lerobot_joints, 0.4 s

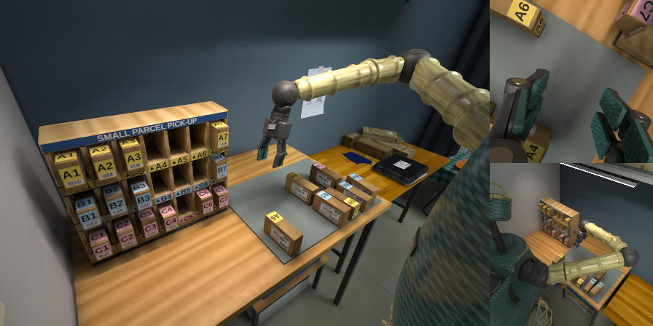R joints 112 58 64 118 -76 -69 -32, 650 -230 219, 1 20 -98, 100 -7 -1, 59. Torso joints 707. Base. Camera 272 433 649, 51 -69 -51, -79 -61 4
{"j1.pos": 112.3, "j2.pos": 58.4, "j3.pos": 64.2, "j4.pos": 117.9, "j5.pos": -76.4, "j6.pos": -69.1, "j7.pos": -31.6, "grip.pos": 53, "t1.pos": 706.8, "forward.pos": 0.0, "left.pos": 0.0, "turn_left.pos": 0.0}

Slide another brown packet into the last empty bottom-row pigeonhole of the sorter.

{"j1.pos": 110.1, "j2.pos": 62.8, "j3.pos": 63.2, "j4.pos": 109.1, "j5.pos": -72.7, "j6.pos": -74.6, "j7.pos": -69.1, "grip.pos": 53, "t1.pos": 705.4, "forward.pos": 0.0, "left.pos": 0.0, "turn_left.pos": 0.0}
